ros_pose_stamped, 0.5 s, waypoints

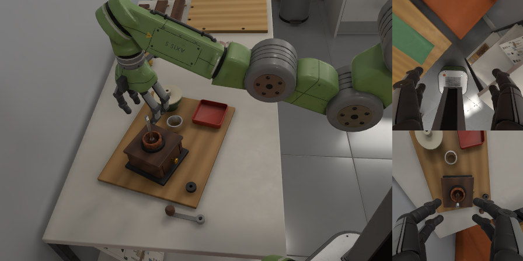R 422 -592 223, 0 -1 -100, -39 92 -1, 59, tips 19 -38 146, 18 37 147, -18 37 147, -18 -38 147. L 512 -57 146, 0 0 -100, 0 -100 0, 126, tips 18 74 147, 18 -74 147, -18 -74 147, -18 74 147. Base. Camera 644 -6 832, -35 -56 -76, -80 59 -7
right_pose: {position: {x: 0.4222, y: -0.5918, z: 0.2229}, orientation: {x: 0.199, y: -0.980, z: 0.003, w: 0.002}}
right_gripper: {position: 0.0590}
right_thumb: {thumb_x: 0.0188, thumb_y: -0.0378, thumb_z: 0.1464}
right_index: {index_x: 0.0184, index_y: 0.0372, index_z: 0.1466}
right_middle: {middle_x: -0.0184, middle_y: 0.0373, middle_z: 0.1468}
right_ring: {ring_x: -0.0184, ring_y: -0.0376, ring_z: 0.1467}
left_pose: {position: {x: 0.5123, y: -0.0572, z: 0.1463}, orientation: {x: 1.000, y: 0.001, z: 0.000, w: 0.000}}
left_gripper: {position: 0.1261}
left_thumb: {thumb_x: 0.0184, thumb_y: 0.0740, thumb_z: 0.1466}
left_index: {index_x: 0.0184, index_y: -0.0741, index_z: 0.1465}
left_middle: {middle_x: -0.0184, middle_y: -0.0741, middle_z: 0.1465}
left_ring: {ring_x: -0.0184, ring_y: 0.0741, ring_z: 0.1465}
base: {forward: 0.0000, left: 0.0000, turn_left: 0.000}

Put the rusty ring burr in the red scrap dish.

right_pose: {position: {x: 0.4226, y: -0.5921, z: 0.1879}, orientation: {x: 0.200, y: -0.980, z: 0.002, w: 0.001}}
right_gripper: {position: 0.0603}
right_thumb: {thumb_x: 0.0188, thumb_y: -0.0382, thumb_z: 0.1465}
right_index: {index_x: 0.0184, index_y: 0.0384, index_z: 0.1466}
right_middle: {middle_x: -0.0184, middle_y: 0.0386, middle_z: 0.1468}
right_ring: {ring_x: -0.0184, ring_y: -0.0389, ring_z: 0.1465}
left_pose: {position: {x: 0.5123, y: -0.0571, z: 0.1465}, orientation: {x: 1.000, y: 0.001, z: 0.000, w: 0.001}}
